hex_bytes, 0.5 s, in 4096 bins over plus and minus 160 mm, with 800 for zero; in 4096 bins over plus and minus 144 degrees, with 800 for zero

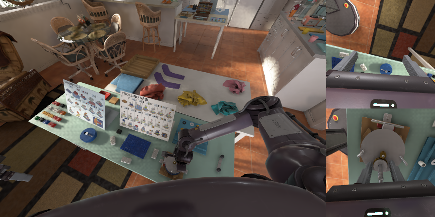R 93 737 154, 0 100 1, 10 -1 99, 42. L -558 495 68, 0 100 0, -98 0 20, 110. Base. Camera 851, 0 79 61, 100 0 0

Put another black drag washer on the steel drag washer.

7C286C43580780181C9EF802804802800800800000800800800
